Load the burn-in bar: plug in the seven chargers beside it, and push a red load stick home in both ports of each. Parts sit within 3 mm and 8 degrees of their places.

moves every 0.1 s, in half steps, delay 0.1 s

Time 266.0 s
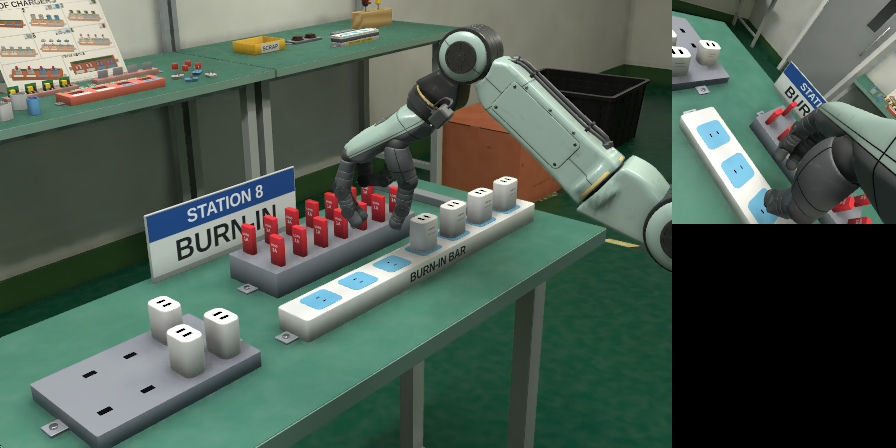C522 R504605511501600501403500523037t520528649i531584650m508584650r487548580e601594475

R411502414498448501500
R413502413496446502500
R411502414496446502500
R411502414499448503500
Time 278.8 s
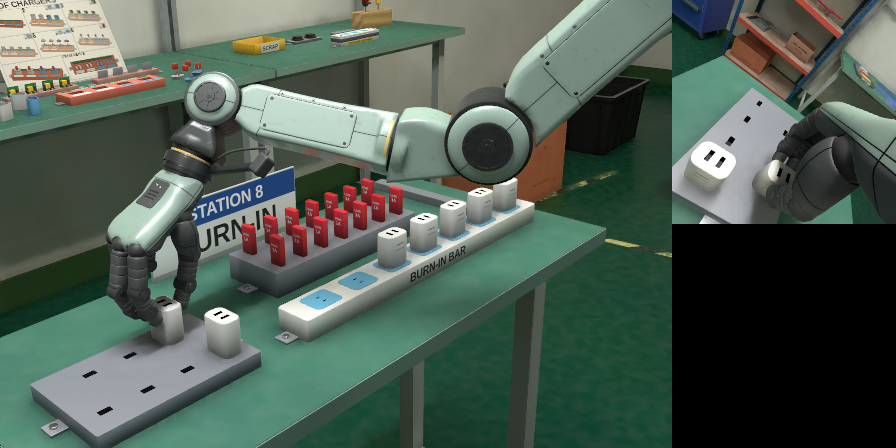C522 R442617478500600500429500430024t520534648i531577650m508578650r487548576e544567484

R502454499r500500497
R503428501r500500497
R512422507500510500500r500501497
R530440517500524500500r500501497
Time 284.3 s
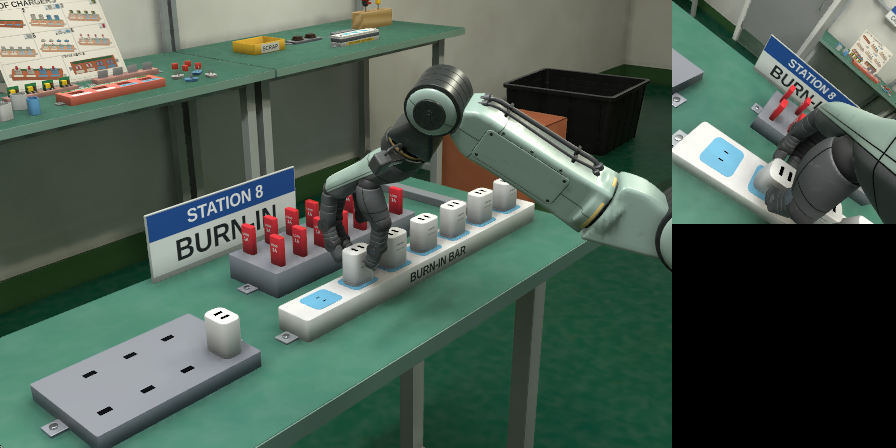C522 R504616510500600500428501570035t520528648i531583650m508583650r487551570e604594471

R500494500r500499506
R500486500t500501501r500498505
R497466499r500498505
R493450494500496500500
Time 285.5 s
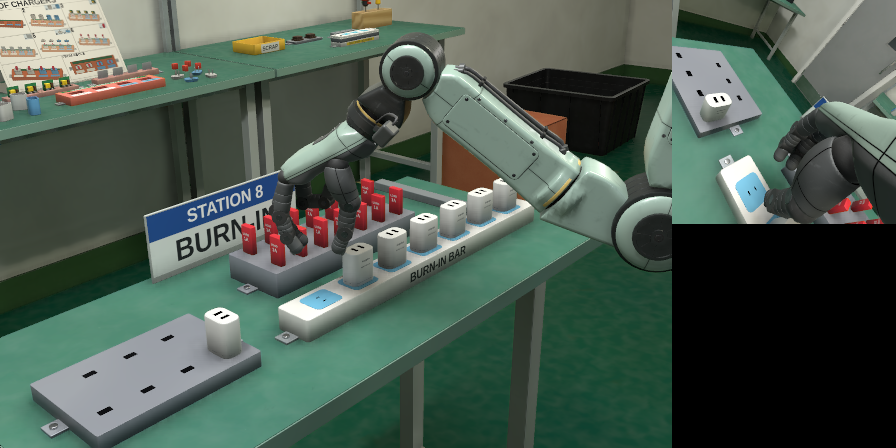C522 R487605494501600501401501513036t520528649i531584650m508584650r487548580e589592475

R456502457498448501500
R453502456498448501500
R453504456498446501500
R456504457498446501500
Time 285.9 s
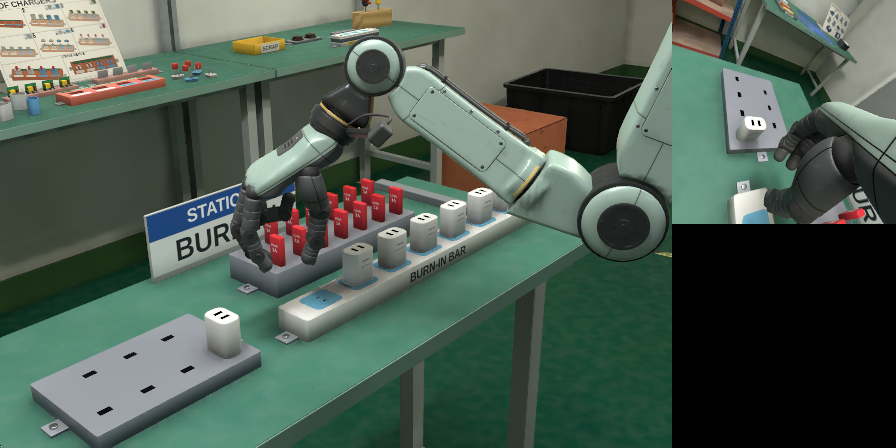C522 R478606485501600501402501478036t520528649i531584650m508584650r487548580e578588478

R456504457498446501500
R453504456498448501500
R454510458498450501500
R456516459498456501500
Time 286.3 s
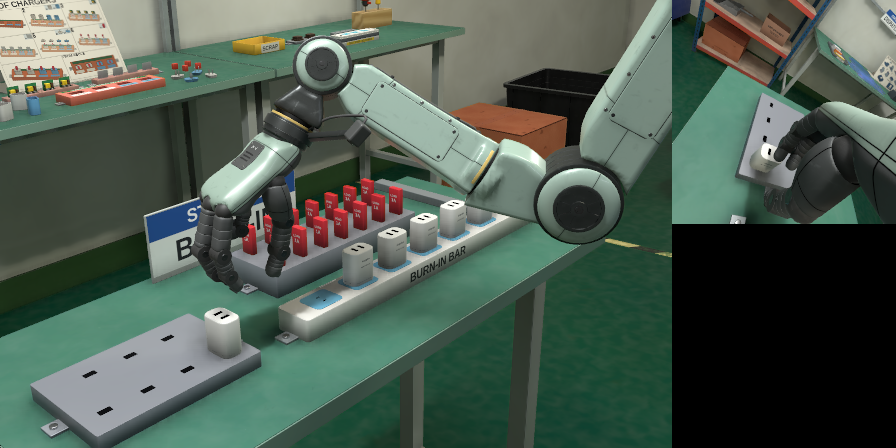C522 R468607476501600500419501441036t520528649i531584650m508584650r487548580e564582480

R467528467498474501500
R478536477498490501500
R490538489
R496532497501500502500
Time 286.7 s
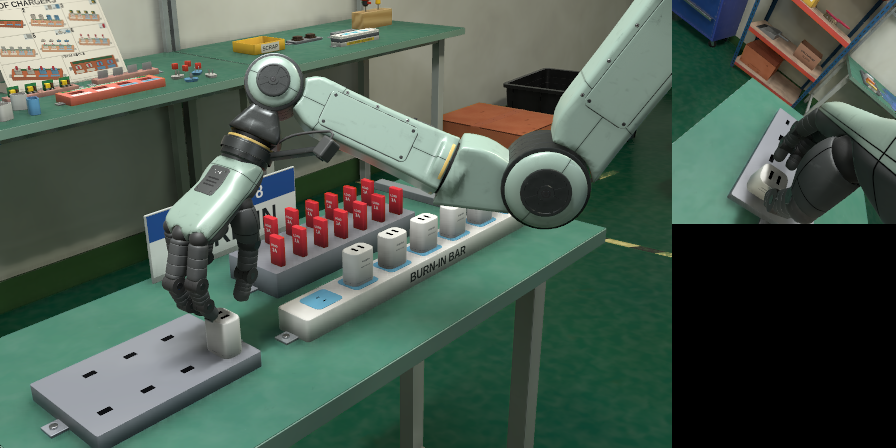C522 R461613469501600500431500428036t520528649i531584650m508584650r487548580e559580479

R500524500
R503514501
hold
R500502500
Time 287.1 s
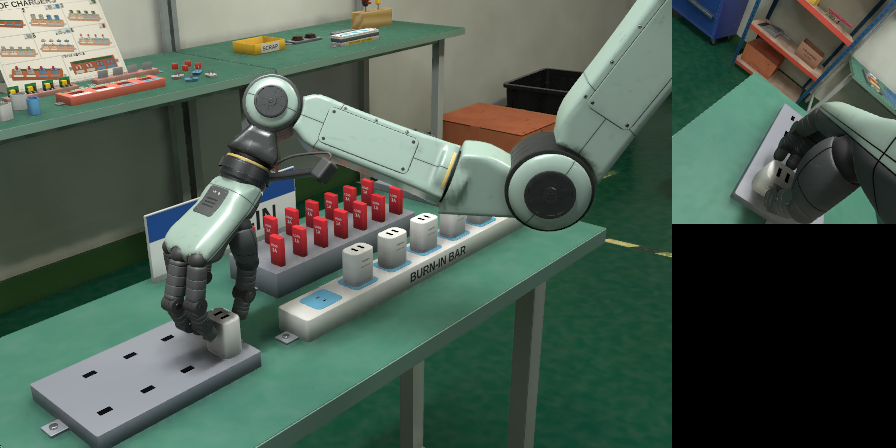C522 R461618469500600500431500428036t520528649i531584650m508584650r487548580e561580479

hold
hold
Rt500503500i500498500m500499500
Rt500506500i500495500m500495500
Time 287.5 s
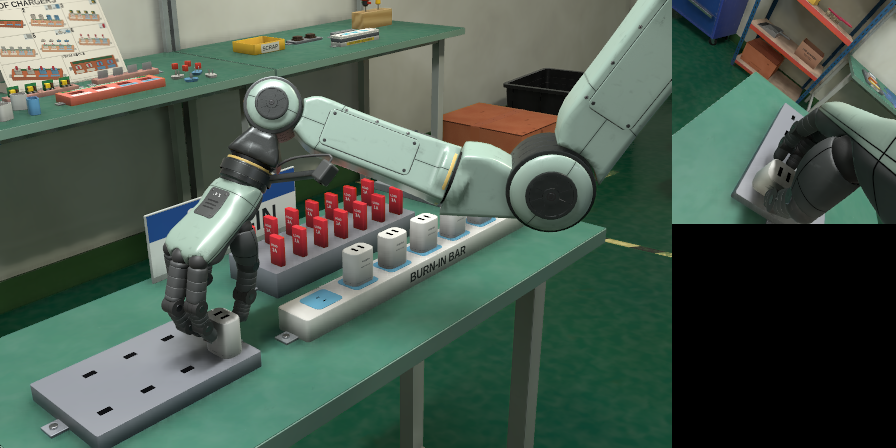C522 R461618469500600500431500428034t520530649i531583650m508583650r487548580e561580479

hold
Rt500505500i500495500m500495500
Rt500501500i500499500m500499500
Rt501512496i499495498m500495498r500501498
Rt502524492i498490497m499490496r500500496
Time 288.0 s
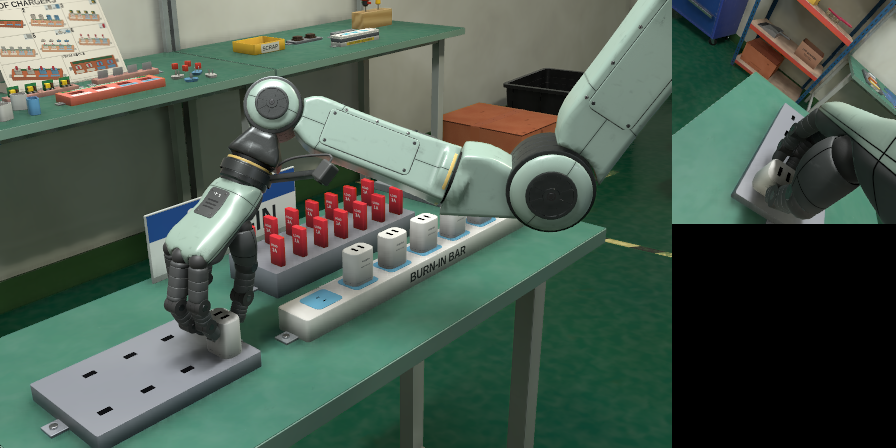C522 R461618469500600500431500428027t520533649i531579650m508580650r487548580e561580479

Rt503532488i498485495m499486494
R500496500t503530489r500500496
R500484500i498484495m500485494r500500497
R500466500r500500497
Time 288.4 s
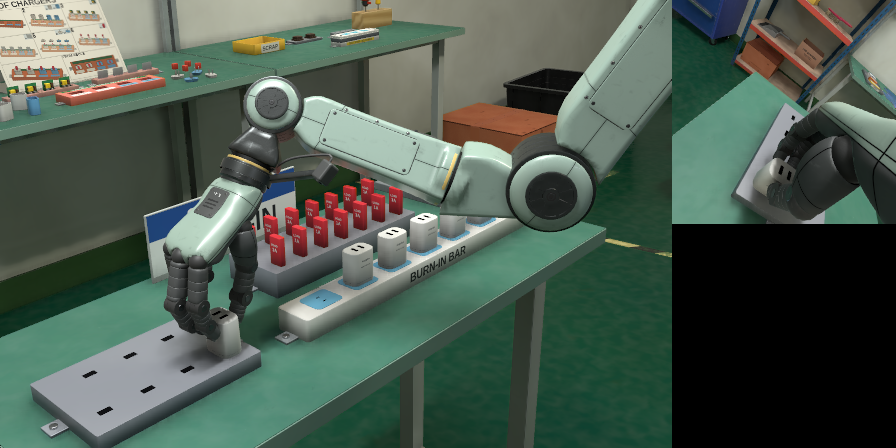C522 R461616469500600500431500428024t520536648i531579650m508579649r487548574e560580479

R501442502r500501497
R504424503500506500500
R512434512500522500500r500501497
R523456520499538498500
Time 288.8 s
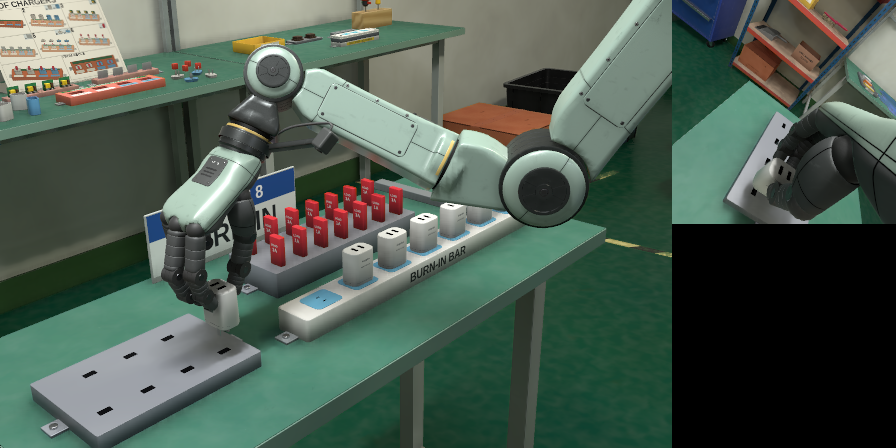C522 R462604470499600500428500431024t520536648i531579650m509579649r487549571e559580479

R530478526499548498500r500501497
R531492529500552500500
R531500529500552500500
R531504529500552500500r500501499
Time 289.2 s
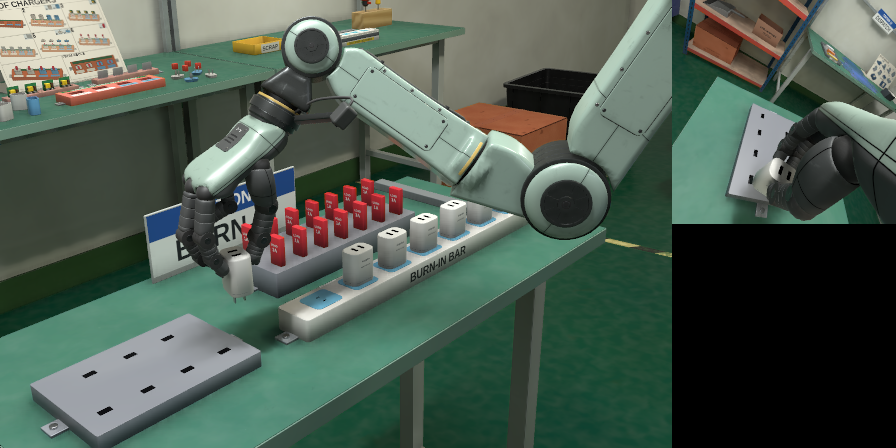C522 R469599477500600499406500466024t520536648i531579650m509579649r487550568e569585477

R531506529502552499500
R533506529502552499500
R532504527502552499500
R531504529502552499500
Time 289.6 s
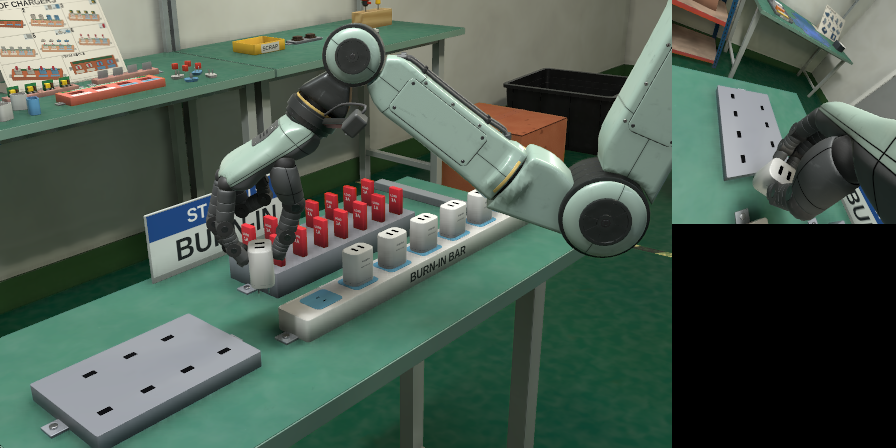C522 R476600483500600500400500506024t520536648i531579650m509579649r487551567e579589474

R531504529500552500500
R531506529500554500500
R531506529501554497500
R531510528501550497500
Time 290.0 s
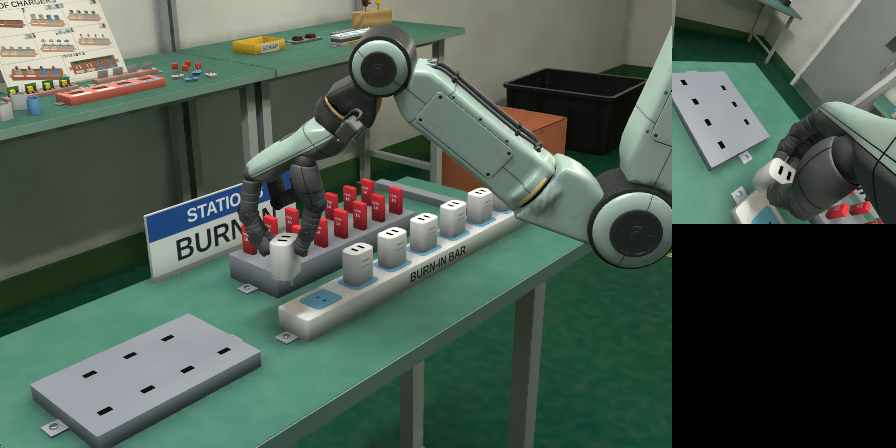C522 R483601490500600499411500546024t520536648i531579650m509579649r487551567e585591472

R531514529502546499500
R534520530502540499500
R526524523501524497500
R516526515501508497500
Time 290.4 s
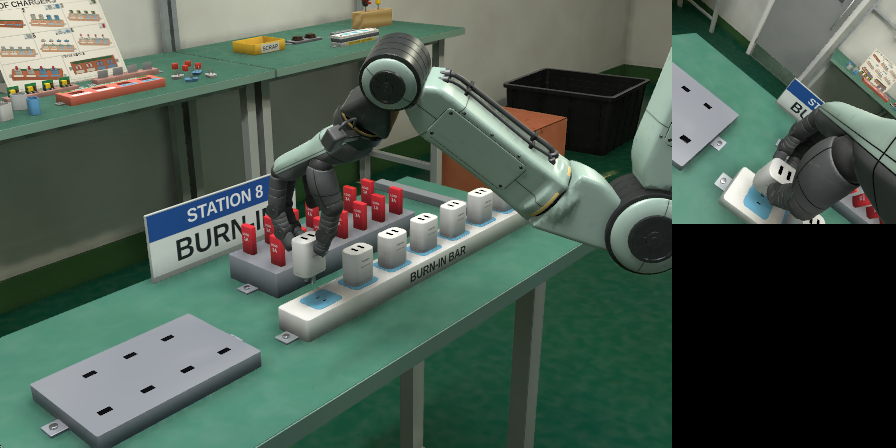C522 R490605496500600500428500569024t520536648i531579650m509579649r487551567e589592471

R508522507
R501516502
hold
hold
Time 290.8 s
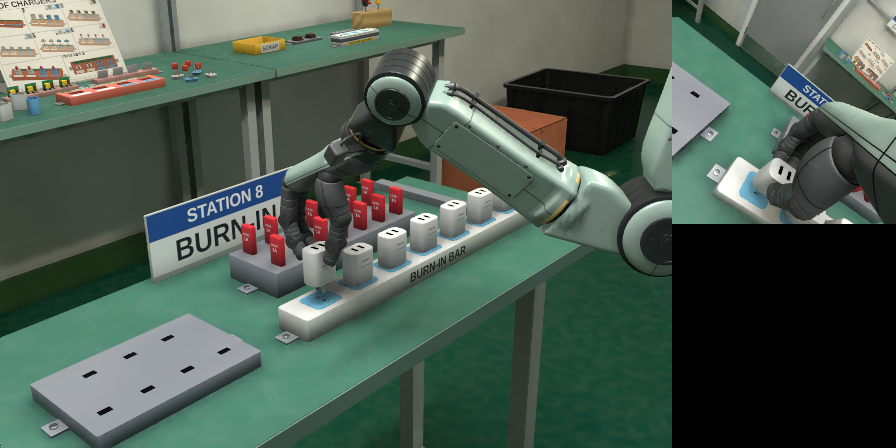C522 R491609497500600500428500569024t520536648i531579650m509579649r487551567e591592471

hold
hold
R500500500
R502504499501500502500
R501508497504500503500
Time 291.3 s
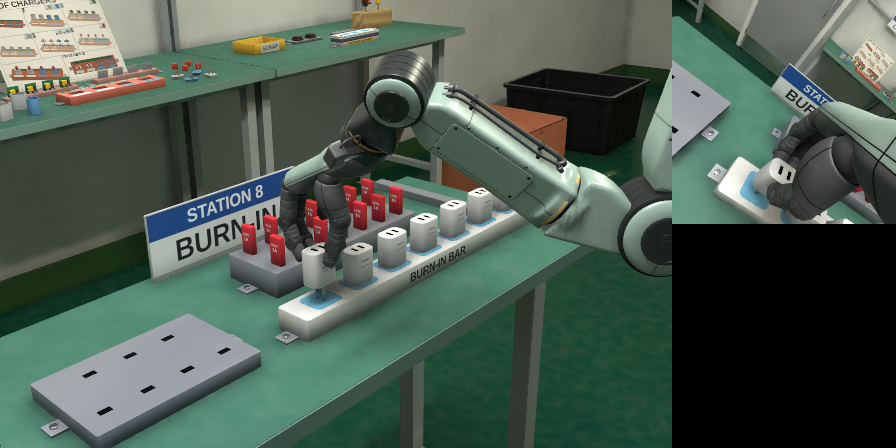C522 R491609497500600500428500569024t520536648i531579650m509579649r487551567e592592471

R501510497t502528490
R502510499
R500510500
R500512500
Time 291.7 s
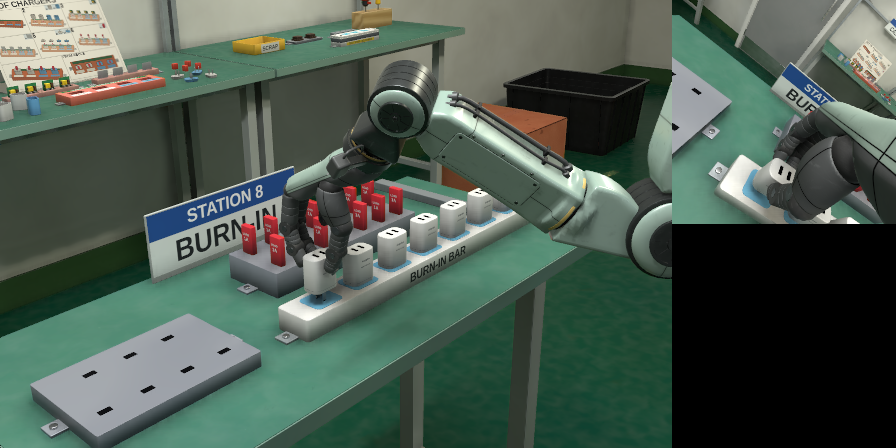C522 R491612496499600502428498569024t520536648i531579650m509579649r487551567e593593471

R500512500
R500512500
R501512502
R501512502
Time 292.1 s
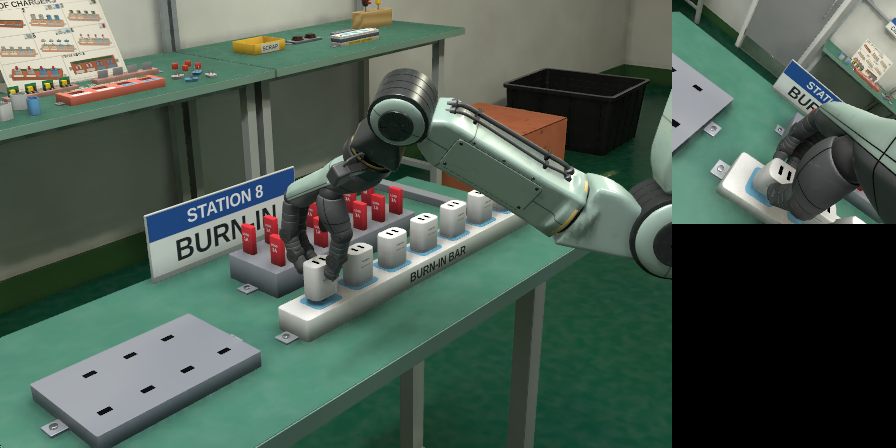C522 R491614496499600502428498569024t520536648i531579649m509579649r487551567e594593471

R500514500
R500516500
R500518500
R500518500
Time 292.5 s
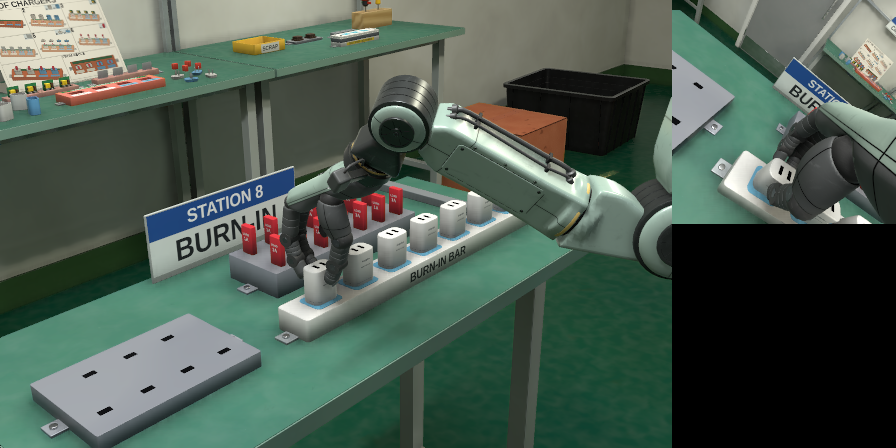C522 R491615496499600502428498569024t519536648i531578649m509579649r487551567e595593471

R501522502
R501524502
R500524500t503530489i498486496m499487495
hold
R501524502
hold
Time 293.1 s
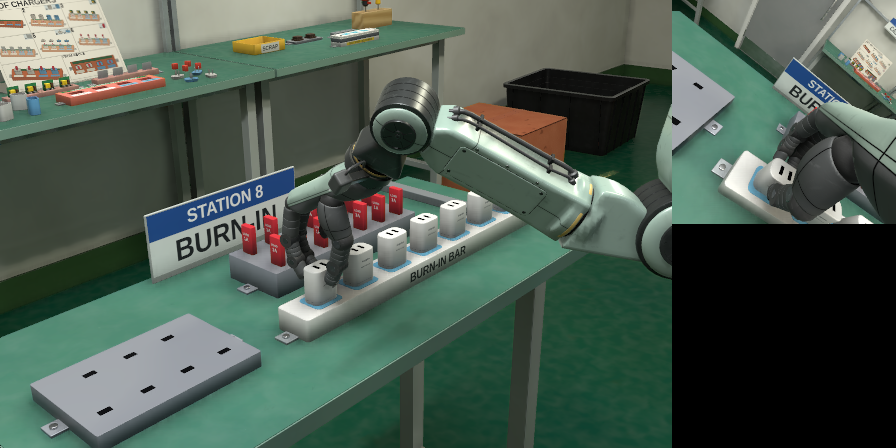C522 R491615496498600502428497569023t519536648i530578649m508578649r487551567e595593471

R501522502t502520494i499491498m499491497
R501512502t500505499i500498500m500498500
R501506502t500499500i500501500m500501500
R501504502
Ri500501500m500501500
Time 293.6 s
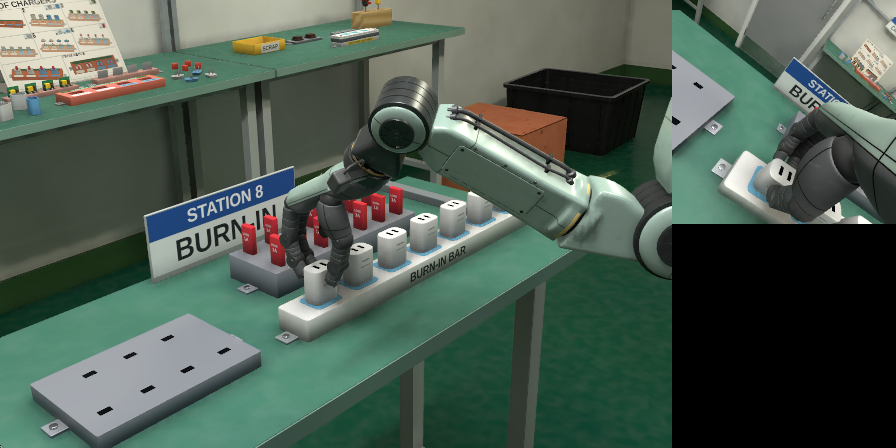C522 R491615496499600501428498569027t519533648i531580649m508580649r487551567e595593471

Rt500500499i500501500m500501500
Rt500498500i500503500m500503500
Rt500497500i500503500m500503500
hold
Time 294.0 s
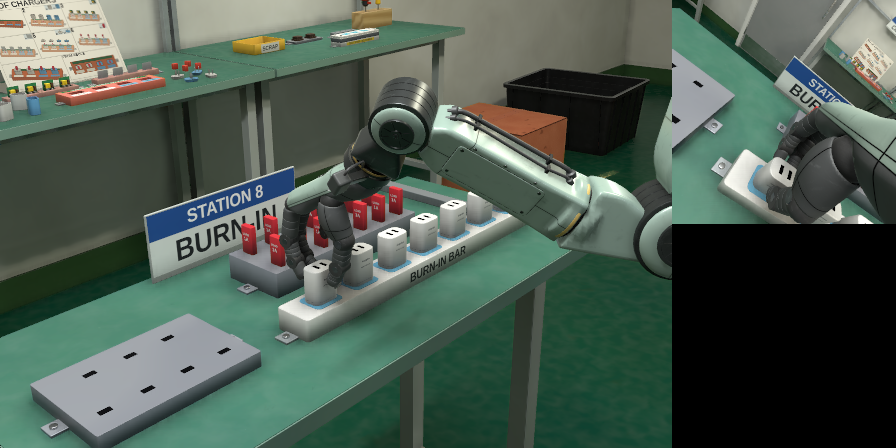C522 R491616497499600502428498569032t519531648i531582649m508583649r487551567e595593471

Rt500497500r500498504
Rr500497507
R500494500t500499501m500500501r500498509
R498482501t500499501r500499507
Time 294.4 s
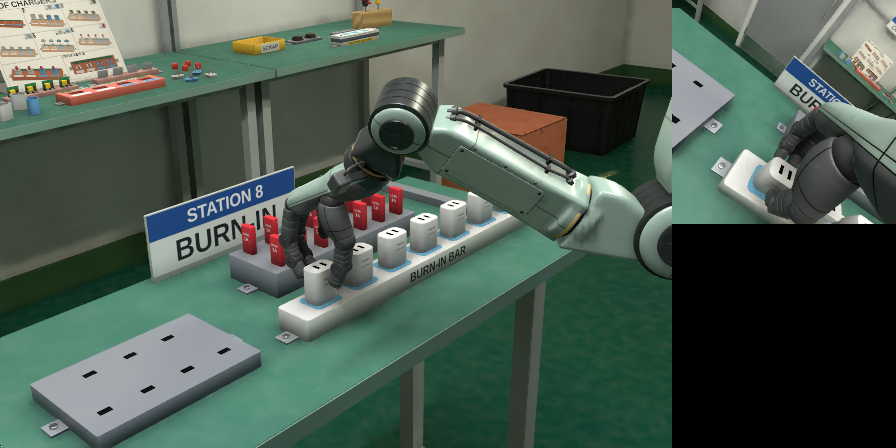C522 R491615497499600502428498569036t519529648i531583650m508584649r487548574e595593471

R498462501r500500505
R501448506
R506454522
R509472533r500500501
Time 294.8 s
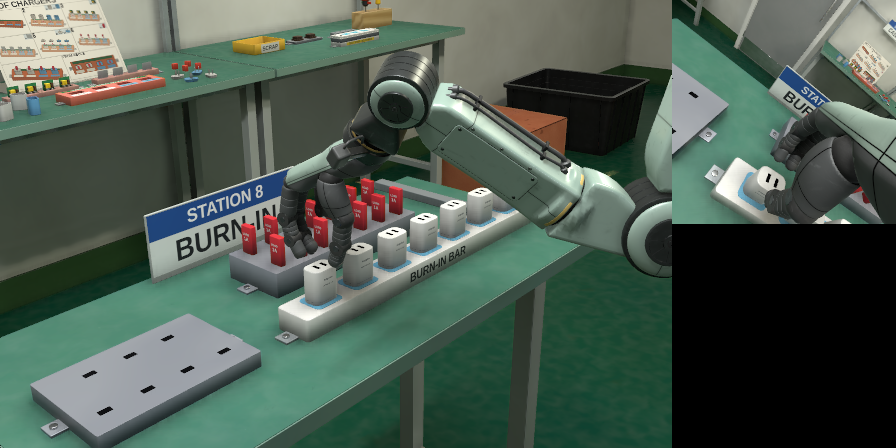C522 R492606499499600502428498569036t519528649i531583650m508584650r487548579e591592471

R509488538
R506496532
R503498516
R500500504
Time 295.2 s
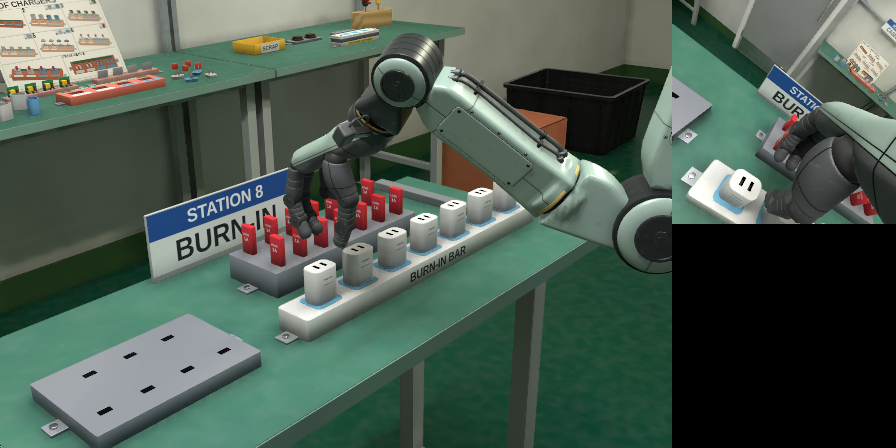C522 R493604505499600501428498569036t519528649i531583650m508584650r487548580e591592473

hold
R500500500
Ri500501501
Rt500494501i499509502m499494496
Rt500480502i496523503m498479480
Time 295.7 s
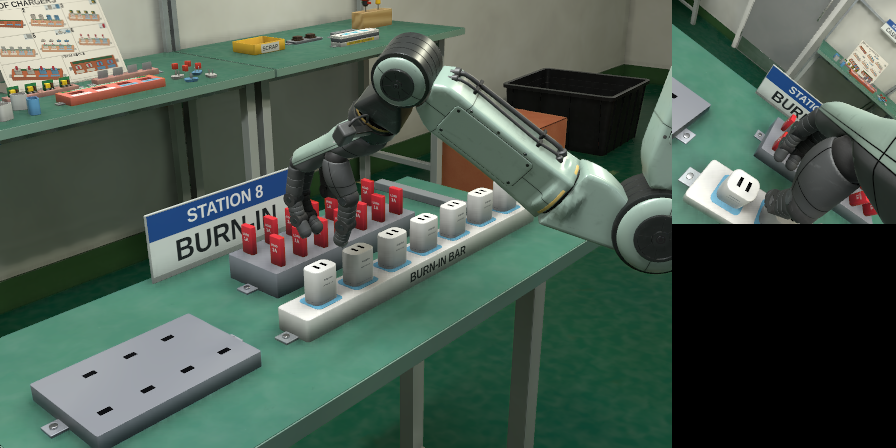C522 R493604505499600502428498569038t519527649i530586651m508582649r487548580e591592473

Rt500468500i494532500m499472460
Rt501468498i492526498m501479452
Rt501478497i493518496m501491467
Rm501499483
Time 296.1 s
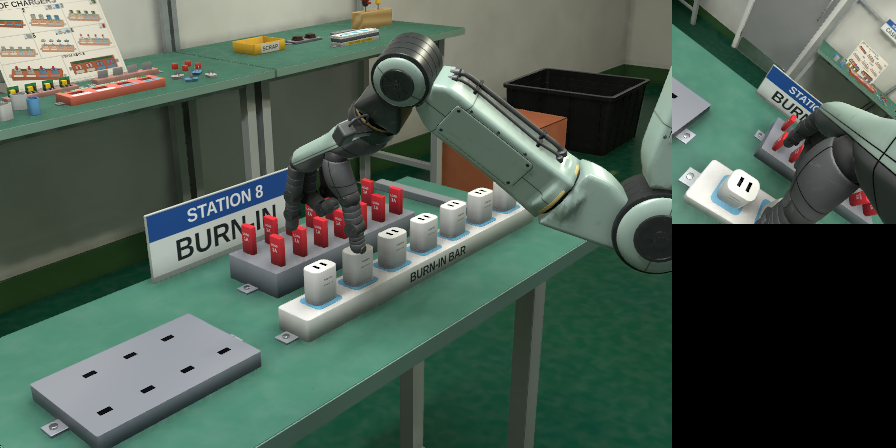C522 R493604505499600502428498569080t520488648i521623649m508552595r487548580e591592473

Rm500499493
Rm500500496
R501500502t500502501i500493502
R502500510t500506501i500489501
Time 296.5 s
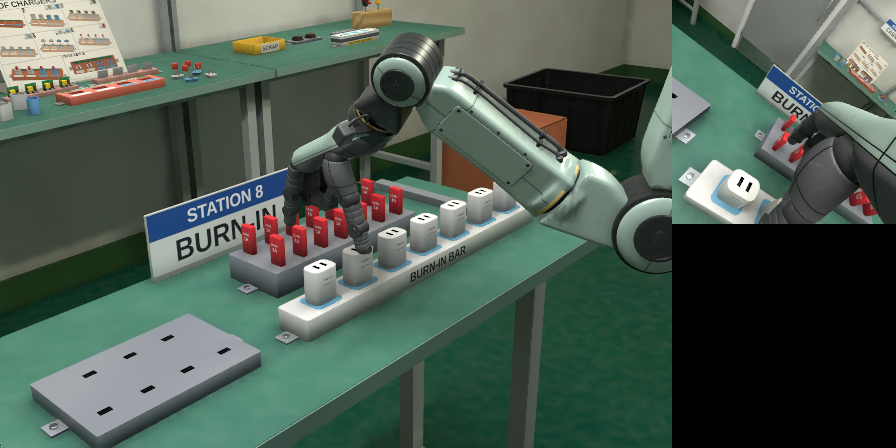C522 R493604506499600502428498569079t520488648i520621650m508552590r487548580e591592473

R506500522t499509501i499487501
R510500540t499511501i499490500
R512498558t500509500i500491500
R515498575t500506499i500490500
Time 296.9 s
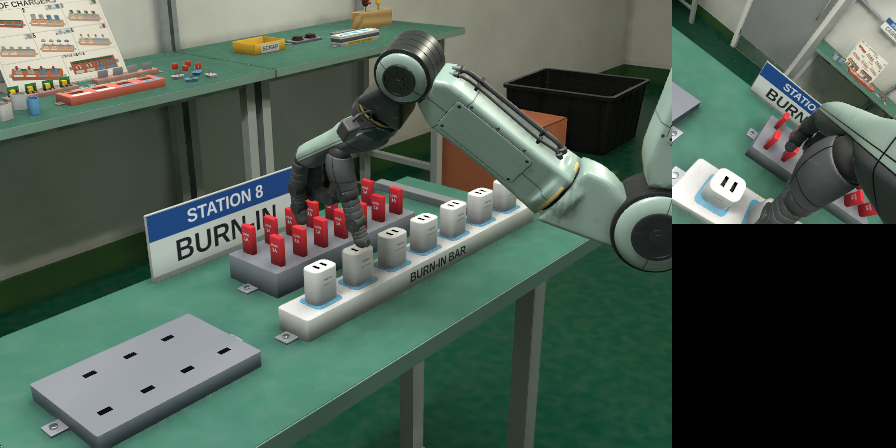C522 R495604516499600501428498569059t519501650i520606650m508553590r487548580e591592475

R520498586t500504499i500489500
R522498589t500507500i500489500
R520498590500500500500t500509500i500489500
R520498590t500510500i500490500
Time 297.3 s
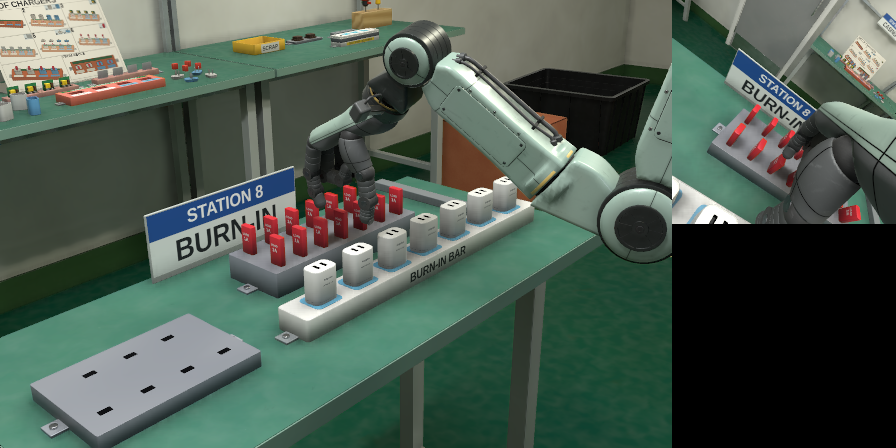C522 R499604533499600501428499569046t519508649i520593650m508552590r487548580e590591481

R520498590t500510500i500490500
R520498590500502500500t500510500i500495500
R520498590t500510500i500495500
R520498586t500510500
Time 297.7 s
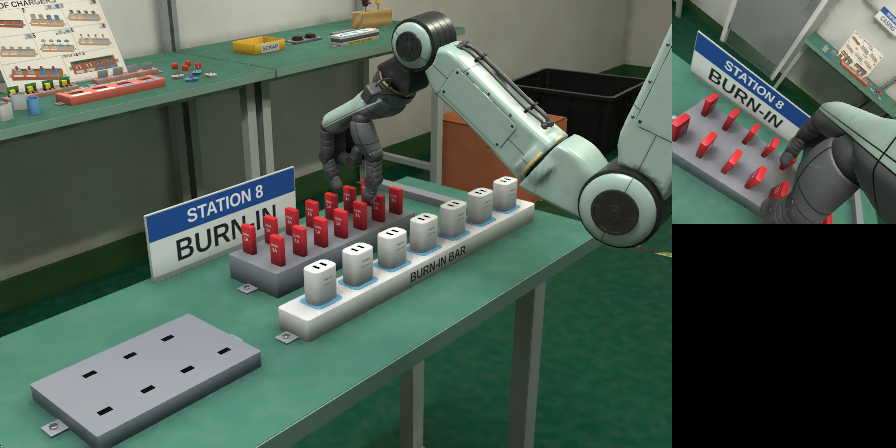C522 R504604553499600500428500569029t519520649i520585650m508552590r487548580e587589489

R518498582t500502500i500498500
R517498578t501508498i501489498m500500498r500500499
R516500572t500502500i500499500m501500500r499500500
R515504566t500504500m500500501r500500501
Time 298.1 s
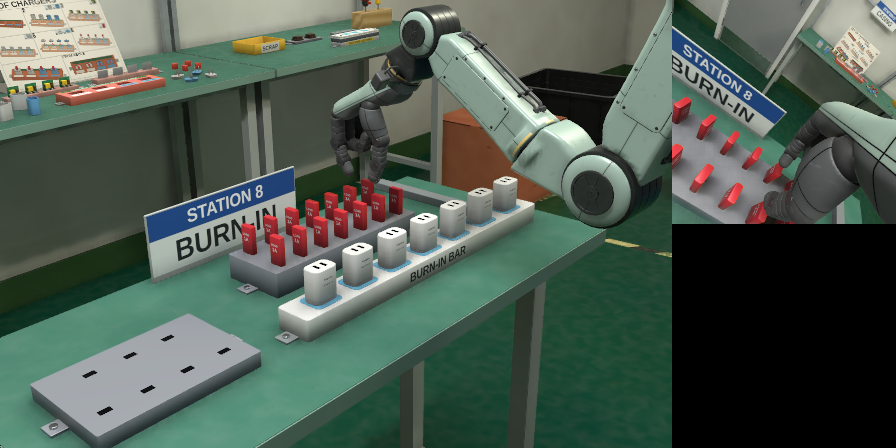C522 R507603570499600500428500569017t520528648i521578649m508552588r486548579e585587497

R514510558499500498500t501508499i501495499m500500499r500500499
R511516548t500502500i500501500m499500500r501500500
R508524536
R505530520m500500501r500500501
